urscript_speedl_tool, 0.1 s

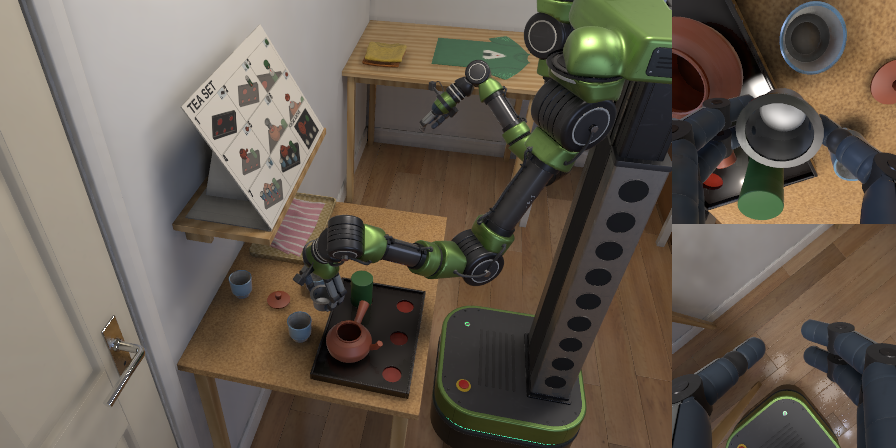R 297 920 1622, -33 87 37, 74 0 67, 28, tips 0 -23 146, 12 22 146, -12 22 147. L -38 960 898, 0 100 0, -73 0 68, 40, tips 0 28 145, 12 -29 147, -12 -29 146. Base. Camera 1070, 0 64 77, 100 0 0

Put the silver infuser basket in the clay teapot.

speedl(in_tool([-0.001, -0.002, -0.003, 0.00, 0.00, 0.00]), a=5) # right
rq_move(198) # right
set_thumb([0.000, 0.000, 0.000]) # right
set_index([0.000, 0.000, 0.000]) # right
set_middle([0.000, 0.000, 0.000]) # right
speedl(in_tool([0.028, -0.210, -0.009, 0.00, 0.00, 0.00]), a=5) # left
rq_move(204) # left
set_thumb([0.000, 0.000, 0.000]) # left
set_index([0.000, 0.000, 0.000]) # left
set_middle([0.000, 0.000, 0.000]) # left
set_base([0.000, 0.000, 0.00])
